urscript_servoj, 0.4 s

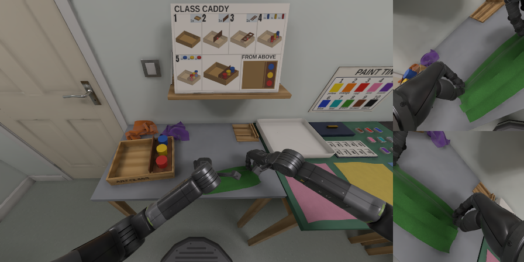R joints 28 60 -46 114 -139 53 -150, 445 -258 27, 3 1 -100, 94 33 3, 0, tips 15 37 125, 23 48 125, 6 49 126, -10 43 56, -22 42 51. L joints 26 2 -55 106 -12 -96 54, 405 -46 30, 4 0 -100, -100 -1 -4, 0, tips 15 -35 125, 23 -48 125, 8 -49 127, -10 -43 56, -22 -42 51. Torso joints 297. Base. Head 0 42. Camera 93 -3 612, 72 0 -70, 0 -100 0
servoj([0.4942, 1.0411, -0.7959, 1.9817, -2.4286, 0.9172, -2.6235]) # right
rq_move(255) # right
set_thumb([0.015, 0.037, 0.125]) # right
set_index([0.023, 0.048, 0.125]) # right
set_middle([0.006, 0.049, 0.126]) # right
set_ring([-0.010, 0.043, 0.056]) # right
set_little([-0.022, 0.042, 0.051]) # right
servoj([0.4479, 0.0287, -0.9672, 1.8540, -0.2092, -1.6703, 0.9410]) # left
rq_move(255) # left
set_thumb([0.015, -0.035, 0.125]) # left
set_index([0.023, -0.048, 0.125]) # left
set_middle([0.008, -0.049, 0.127]) # left
set_ring([-0.010, -0.043, 0.056]) # left
set_little([-0.022, -0.042, 0.051]) # left
set_torso([0.297])
set_base([0.000, 0.000, 0.0000])
set_head([-0.0010, 0.7322])

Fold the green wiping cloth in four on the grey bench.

servoj([0.5118, 1.0765, -0.7803, 2.0355, -2.3953, 0.9525, -2.6087]) # right
set_thumb([0.016, 0.049, 0.121]) # right
set_index([0.022, 0.044, 0.123]) # right
set_middle([0.006, 0.044, 0.123]) # right
set_little([-0.022, 0.042, 0.050]) # right
servoj([0.4640, 0.0080, -0.9657, 1.9002, -0.2136, -1.7466, 0.9177]) # left
set_thumb([0.016, -0.049, 0.121]) # left
set_index([0.022, -0.043, 0.124]) # left
set_middle([0.006, -0.041, 0.123]) # left
set_ring([-0.010, -0.044, 0.055]) # left
set_base([0.000, 0.000, 0.0002])
